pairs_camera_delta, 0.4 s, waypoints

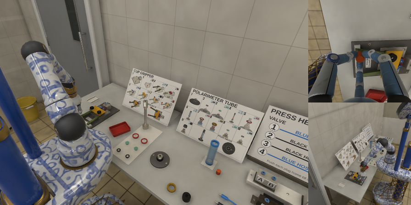R -521 62 1226, -8 72 69, 92 -21 32, 15, tips 0 -15 145, 13 8 145, -14 8 146. Base. Camera 1631, 2 -82 -57

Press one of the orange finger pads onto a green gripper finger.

position x=+0 y=+0 z=+0 rotation rx=+0.4 ry=+0.3 rz=+0.6 grip=-15 thumb thumb_x=+0 thumb_y=+18 thumb_z=-11 index index_x=-26 index_y=-14 index_z=-18 middle middle_x=+25 middle_y=-15 middle_z=-18 | base forward=+0 left=+0 turn_left=+0.0
